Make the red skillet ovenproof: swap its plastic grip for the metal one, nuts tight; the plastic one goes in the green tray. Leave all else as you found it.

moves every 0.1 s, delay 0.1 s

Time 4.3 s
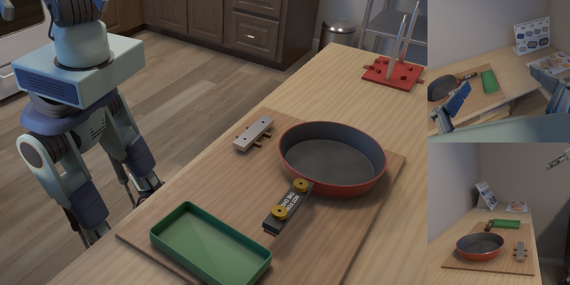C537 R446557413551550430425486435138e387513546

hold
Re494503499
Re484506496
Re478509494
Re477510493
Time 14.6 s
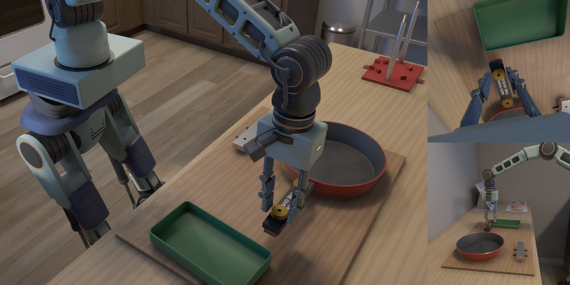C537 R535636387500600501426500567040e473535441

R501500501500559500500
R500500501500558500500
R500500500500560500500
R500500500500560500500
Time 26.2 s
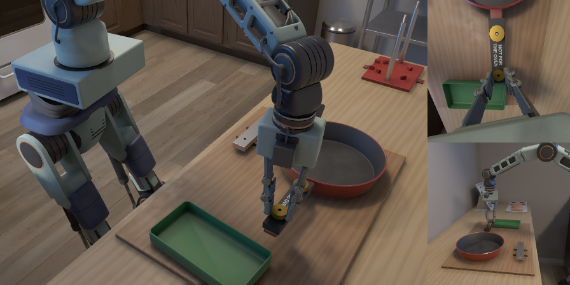C537 R535636387500600500596500472028e486536453

R501500500501441500500
R500500500501440500500
R500500500500440500500
R500500500500441500500
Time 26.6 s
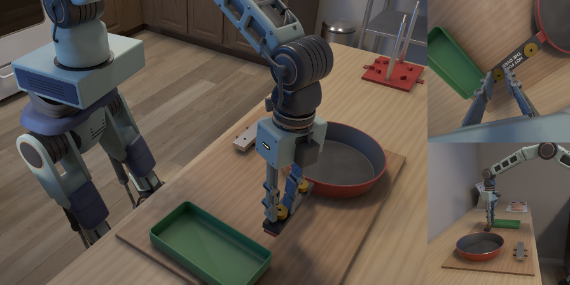C537 R535636387500600500574500568028e481534448

R501500500500441501500
R501500500500442501500
R500500500500441500500
R500500501500441500500e493499494
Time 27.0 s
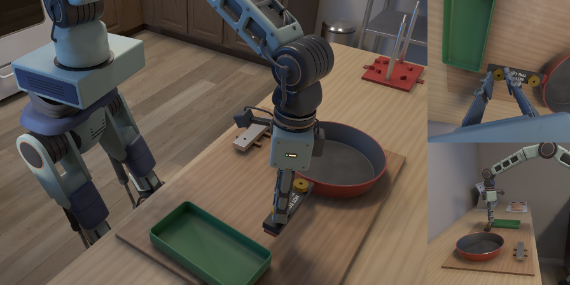C537 R535636387500600501494499600027e477534444

R500500501500440500500
R500500501500440500500
R500500500500441500500
R500500500500440500500
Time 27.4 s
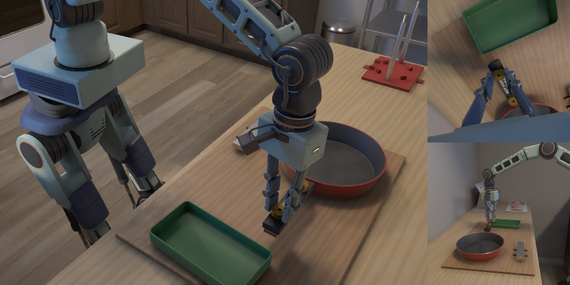C537 R535635387500600500425500566027e474534442

R500501500500442500500
R500501500501442500500
R500501500501441500500
R500501500500444500500
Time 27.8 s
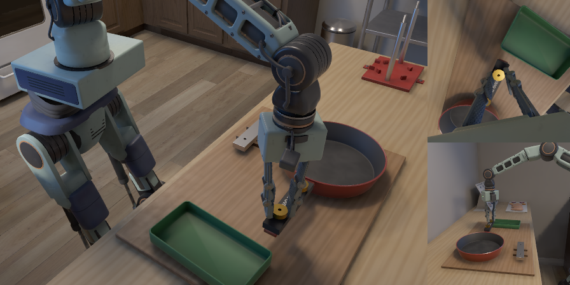C537 R535635387500600500402500481028e470535437

R500501500500458500500
R500501500500473500513
R500501500500488500500
R500501500500497500500
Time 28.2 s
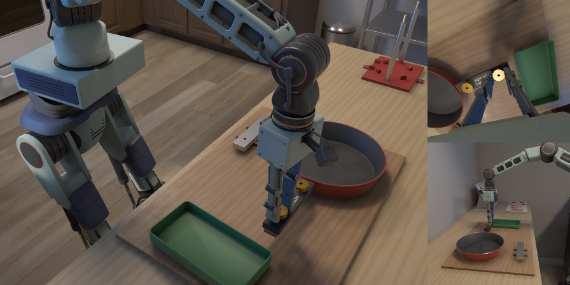C537 R535635387500600500434500425029e467537434

hold
hold
hold
R500500500500525500500
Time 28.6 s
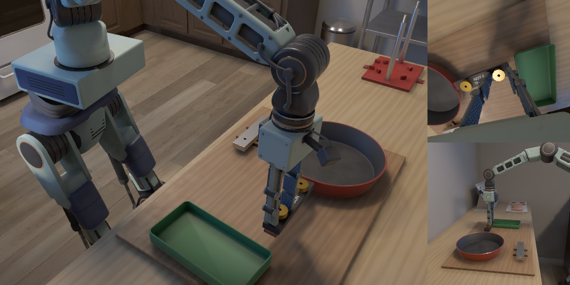C537 R535636387500600500435500424041e467537434

R501499500500550500500
R501499500500559500500
R500500500500559500500
R500500500500559500500
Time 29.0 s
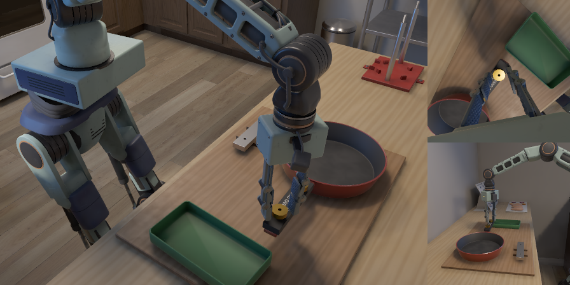C537 R535636387500600500400500495041e471535438

R500500500500559500500
R500500500500558500500
R500500500500560500500
R500499500500559500500
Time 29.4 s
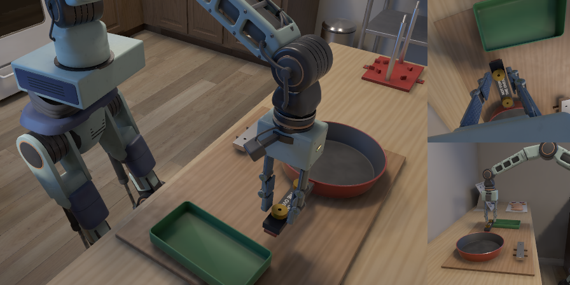C537 R535636387500600501427499568041e474535441

R500500500500559500500
R500500500500558500500
R500500500500559500500
R500500500500559500500
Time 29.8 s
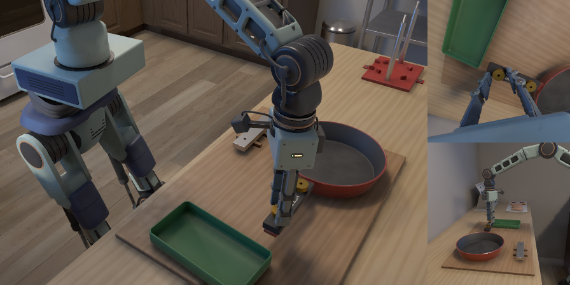C537 R535635387500600501507499600041e477534445

R500500500500560500500
R500500500500560500500
R500500500500558500500
R500501500500558500500
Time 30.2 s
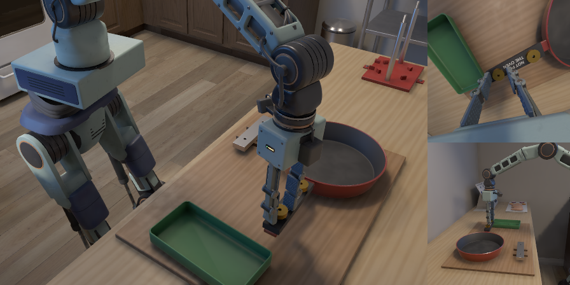C537 R535635387500600501582499557041e481535449

R500500500500560500500
R500500500500560500500
R500500500500560500500
R500500500500559500500e512506511
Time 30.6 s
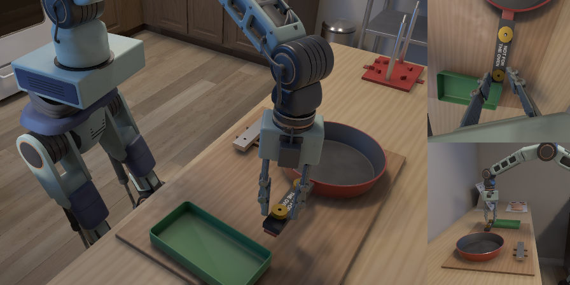C537 R535635387500600501595500470041e485536453

R500500500500559500500
R500500500500558500500
R500500500500559500500
R500501500500559500500
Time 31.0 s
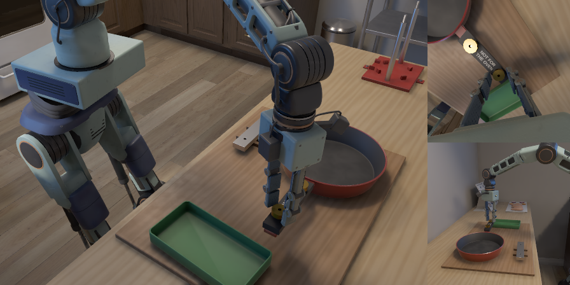C537 R535635387500600501537501407041e490538457

R500500500500560500500
R500500500500560500500
R500500500500556500500
R500500500500543501500
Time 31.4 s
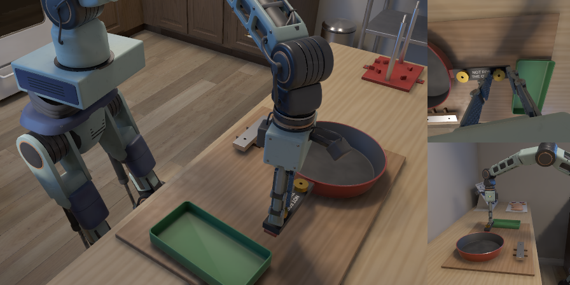C537 R535635387500600501450501413041e494541460

R500500500500526501480
R500501500500512500500
hold
hold
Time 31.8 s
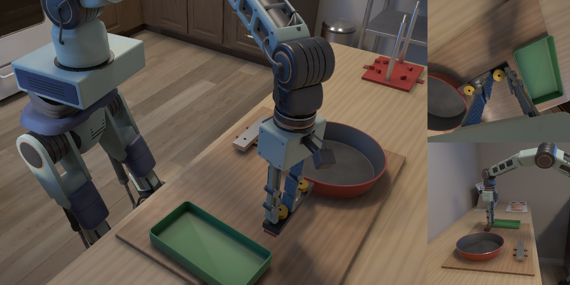C537 R535636387500600501423500436029e495543461

hold
hold
hold
R500499500500500500490
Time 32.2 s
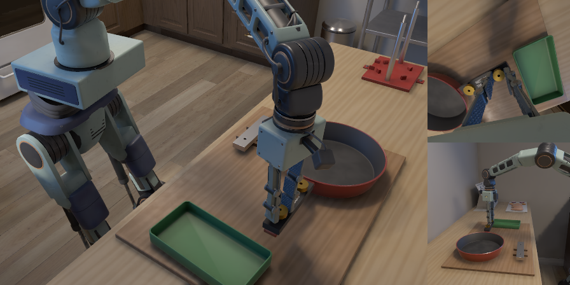C537 R535636387500600501424500436028e495543461

hold
hold
hold
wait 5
R501498500500475500500
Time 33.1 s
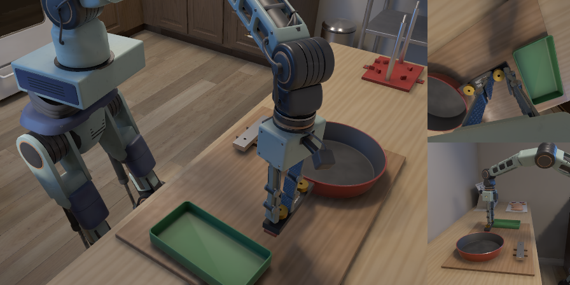C537 R535636387500600501424500436028e495543461

R501498500500450500500
R501498500500440500500
R500498500500440500500
R500498501500440500500
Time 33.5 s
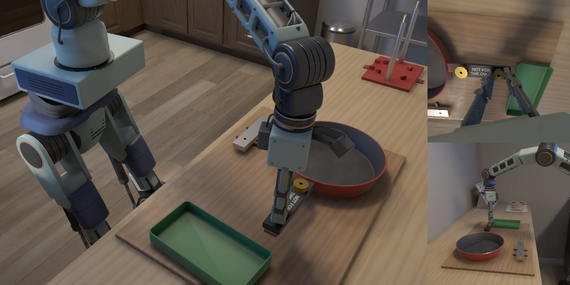C537 R535636387500600501484500401028e493541459

R500498501500441500500
R500498500500441500500e493495494
R500498500500441500500
R500498500500440500500
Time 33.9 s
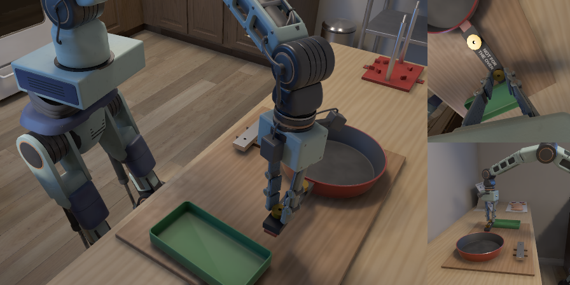C537 R535636387500600500567500426028e489538456

R500498500500440500500
R500498500500442500500
R500498500500440500500
R500498500500441500500
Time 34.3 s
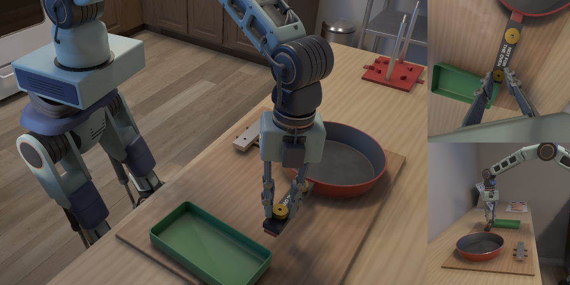C537 R535636387500600500600500507028e485536453

R500498500500441500500
R500498500500441501500
R500498500500441501500
R500498500500441501500
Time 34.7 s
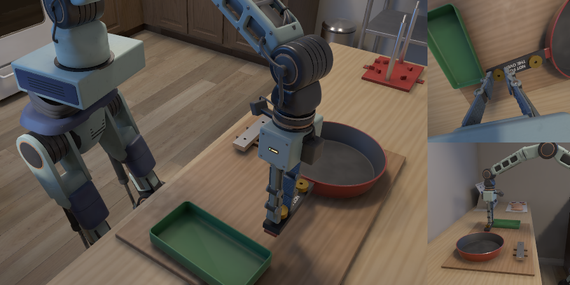C537 R535636387500600500556499583028e481534448

R500499500500441501500
R500499500500441500500
R500499500500441500500
R500499500500442500500
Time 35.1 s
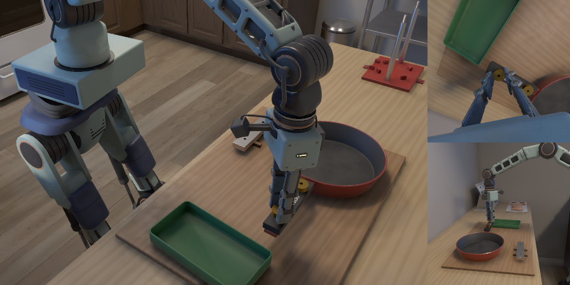C537 R535635387500600501471499596028e477534444

R500499500500441500500
R500499500500441500500
R500499500500440500500
R500499500500441500500
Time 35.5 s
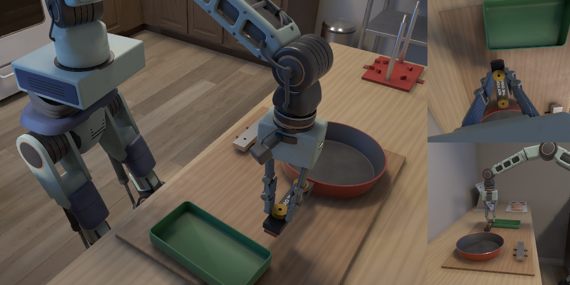C537 R536635387500600501407500536028e473535440

R500499500500442500500
R500499501500441500500
R500499500500443500500
R500499500500458500500
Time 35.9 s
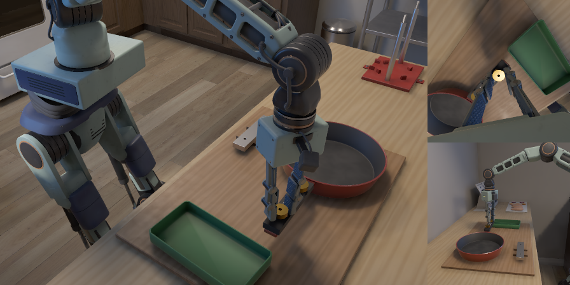C537 R536635387500600500413500450028e469536436

R500500501500475500500
R500497501500488500500
R500494501
R500495500
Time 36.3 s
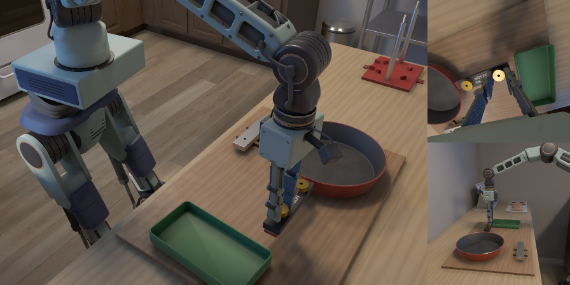C537 R536634387500600500435500424028e467537434

hold
hold
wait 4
R500501500
hold
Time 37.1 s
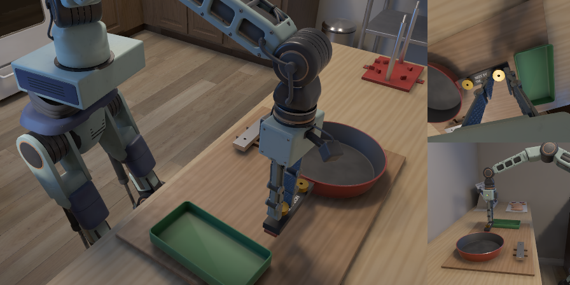C537 R536633387500600500435500424028e466536435

hold
hold
R500494500
R499489501500503500500
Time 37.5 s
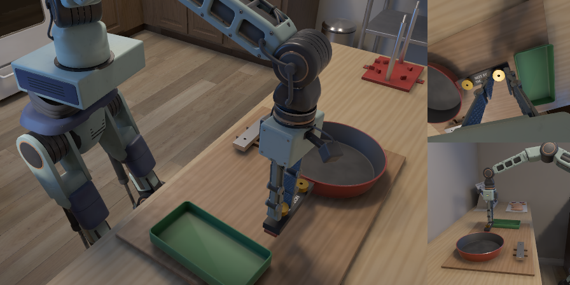C537 R536634387500600500435500424028e467537434

R494487505500520500500
R488489509500538500500
R484492513500549500500
R481497516501553500500
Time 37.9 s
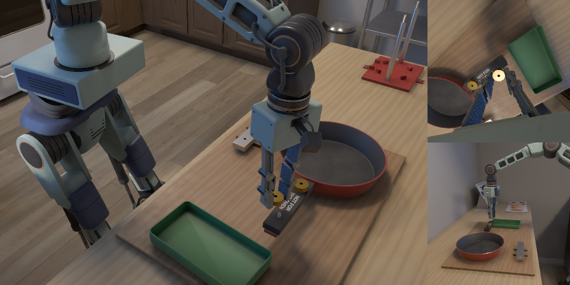C537 R532628390500600500411500455028e465531438

R480500516501555500500e498476521
R480502515500554500500e500479521
R482507515500554501500
R484513513501554501500
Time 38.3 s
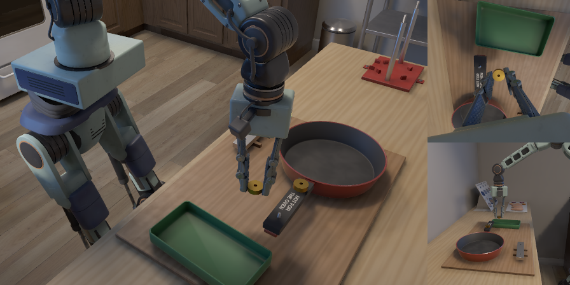C537 R523629397500600500406500535028e463520446

R491519507501554500500
R496523503500554500500
R499526502500554500500
R500526501500554500500
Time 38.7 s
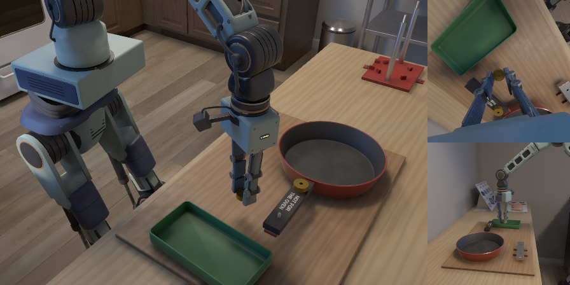C537 R520638399500600501462499593028e467519451

R500525500500554500500
R500524500500550500500
R500519500500533500500
R500514500500517500500
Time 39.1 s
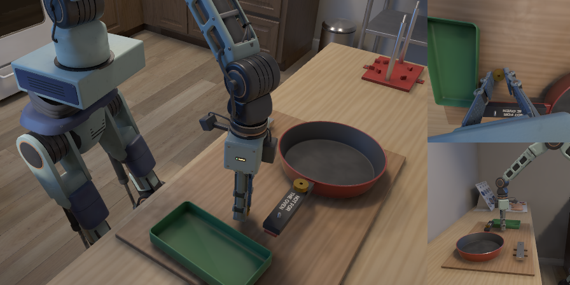C537 R520649400500600501536499593028e474524452

R500506500
hold
hold
R500501500500500500514
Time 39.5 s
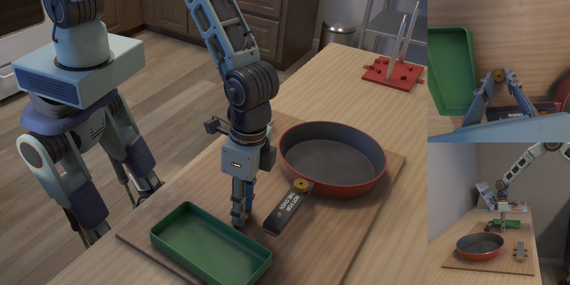C537 R520651400500600501544499590028e476526452

hold
hold
hold
hold
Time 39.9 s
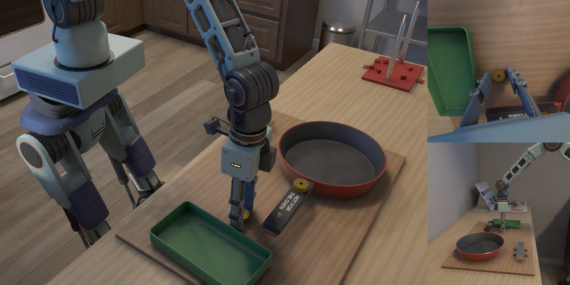C537 R520652400500600501544499590042e476526452

hold
R500487500500524500500
R500474500500548500503
R500468501500555500500
R500469500500557500500
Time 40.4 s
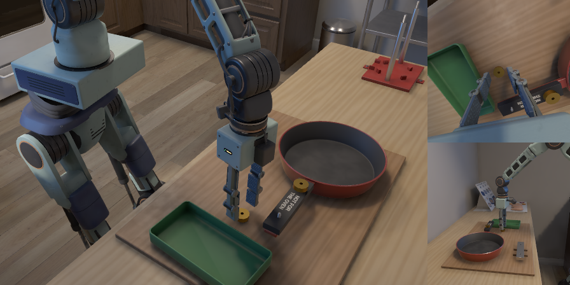C537 R519643400500600501585499552045e478522458

R501470500500557500500
R503470501500557501500
R509474502500557501500e513500519
R517479504500557500500e516505518
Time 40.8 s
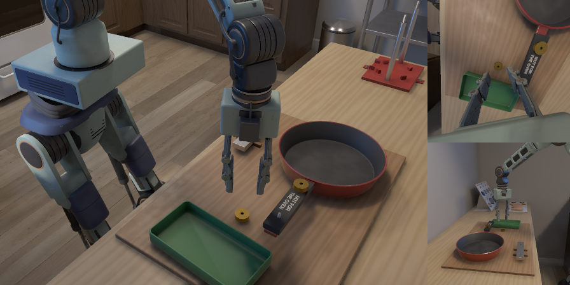C537 R520631400500600500598500479045e479520465

R524487505500556500500e519511515
R528494505500557500500
R529499506500556500500
R530500506500556500500
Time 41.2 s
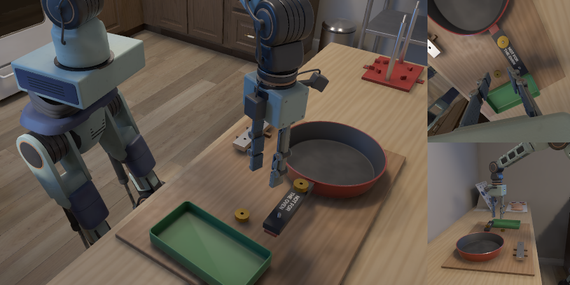C537 R531626402500600500547500412045e487524471

R530500506500557500500
R529502506500556500500
R526506505500554499500
R522509504500549499500
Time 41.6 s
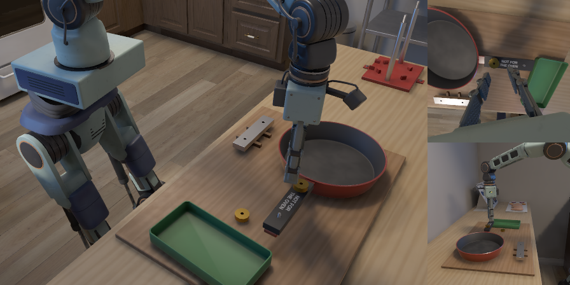C537 R544626405500600501464501407045e496534475

R512506502500529500500
R503502501500510500500
hold
hold
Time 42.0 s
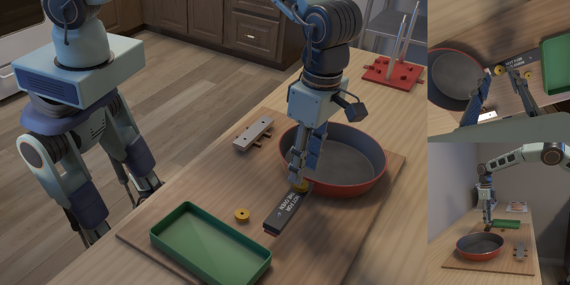C537 R548628406500600501433500426045e500540475

R499511499
R499520498
R499519498
R499512499
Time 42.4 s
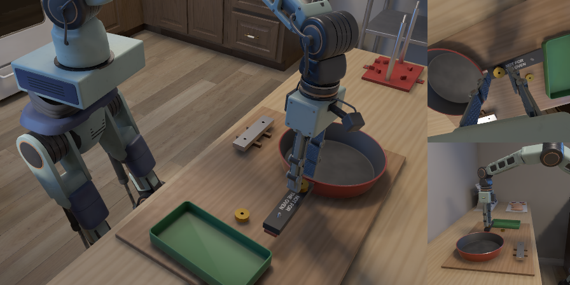C537 R548634405500600501434501425045e500541475

R499506500
hold
hold
R500500500499500500475
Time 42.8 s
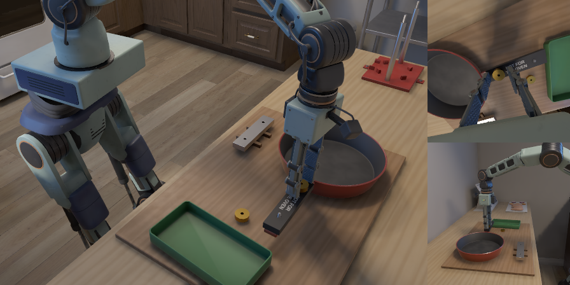C537 R548636405500600501434501425045e501542474

hold
R500500500500500500500
hold
hold
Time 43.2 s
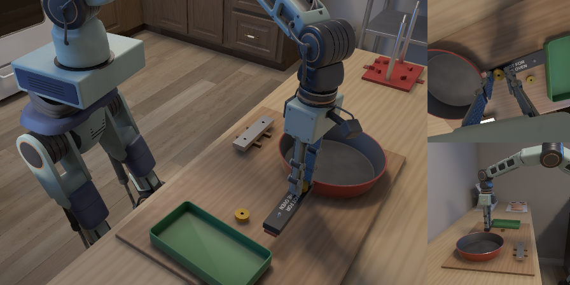C537 R548636405500600500434500425029e501542475

hold
hold
hold
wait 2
R500500500500475500500
